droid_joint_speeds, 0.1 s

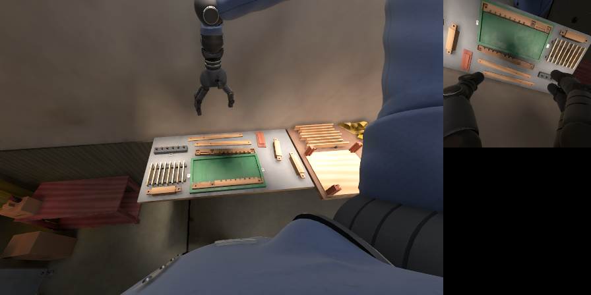R joints 125 32 -120 113 -69 23 74, 708 -147 420, 0 1 -100, -5 100 1, 133, tips 0 -79 177, 15 77 178, -15 77 178. Torso joints 926. Base. Head -15 50. Camera 131 -25 836, 61 -16 -77, -26 -97 0

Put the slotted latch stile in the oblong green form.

[-0.07, 0.05, -0.06, 0.02, 0.09, -0.10, -0.44, 0.23, 0.000, 0.014, 0.008, 0.000, -0.034, 0.008, 0.000, -0.034, 0.008, 0.000, 0.000, 0.000, 0.00, 0.00, 0.00]
